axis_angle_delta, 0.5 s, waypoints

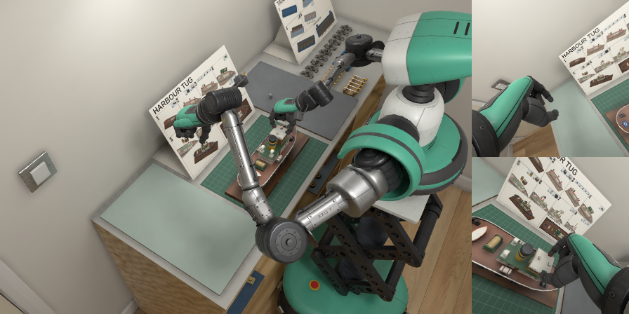R 389 7 142, 1 3 -100, 100 0 1, 26, tips 15 18 124, 15 73 125, 6 45 63, -10 43 56, -22 42 50. L 473 354 365, -1 -1 -100, -100 0 1, 9, tips 15 -30 124, 15 -64 125, 6 -43 74, -10 -40 66, -22 -39 59. Base. Camera -7 900 1155, 35 -53 -77, -84 -55 0

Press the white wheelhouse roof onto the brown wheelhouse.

right position: 0.0 0.0 -1.4; rotation: -0.51 -0.04 -0.86 0.1; gripper: 1.0; thumb: 0.2 2.3 -0.5; index: 0.3 -2.1 -0.5; middle: 0.0 0.0 0.0; ring: 0.0 0.0 0.0; little: 0.0 0.0 0.0
left position: 0.0 0.0 0.0; gripper: 0.9; thumb: 0.0 0.0 0.0; index: 0.0 0.0 0.0; middle: 0.0 0.0 0.0; ring: 0.0 0.0 -0.1; little: 0.0 0.0 0.0
base: 0.0 0.0 0.0
